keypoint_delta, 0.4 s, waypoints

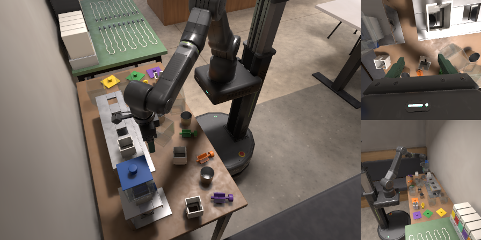R -126 676 486, 0 100 0, -34 0 94, 83. Base. Camera 912, -1 76 65, 100 1 0

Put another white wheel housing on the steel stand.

R627532427493500496508501501 B500500500
